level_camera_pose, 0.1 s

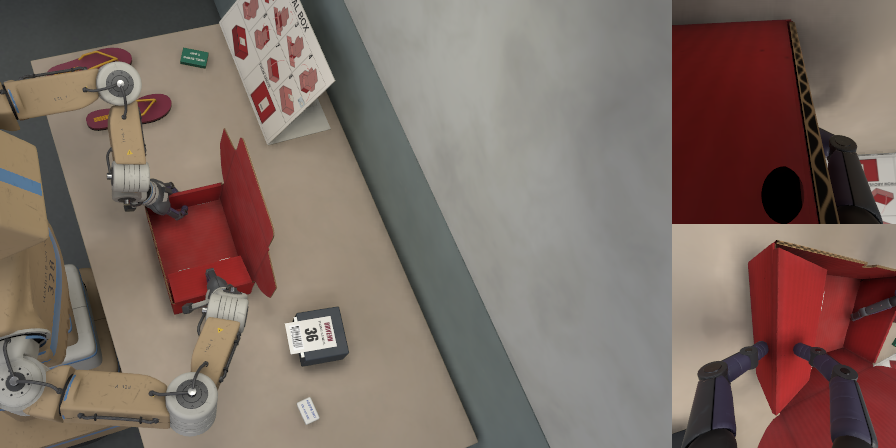R 24 1670 514, -15 89 44, -29 -47 84, 28, tips 0 -26 145, 0 19 145. L -64 1741 754, 52 83 20, -34 -2 94, 5, tips 0 15 146, 0 -7 146. Base. Camera 1760, 18 91 38, 98 -19 0
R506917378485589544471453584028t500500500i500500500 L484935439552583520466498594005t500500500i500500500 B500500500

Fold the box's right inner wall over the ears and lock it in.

R506921379493596529469470590011t500504500i500495499 L484937439554582521466498594000t500493498i500508496
